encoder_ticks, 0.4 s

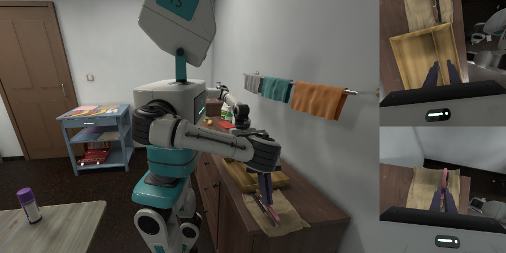R joints 79 -2 -104 84 -111 100 -24, 428 -30 49, 18 -41 -89, -92 -39 0, 11. L joints 72 71 -89 136 -105 69 -1, 327 204 92, 9 -23 -97, -92 -39 1, 28. Torso joints 396. Base. Camera 291 -664 588, -26 90 -35, 96 27 -2
2944,2029,870,3004,780,3189,1769,11,2870,2851,1033,3594,853,2835,2036,28,396,0,0,2048

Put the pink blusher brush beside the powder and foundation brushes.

2936,2028,864,2997,774,3181,1768,9,2869,2851,1033,3594,853,2835,2036,28,396,0,0,2048
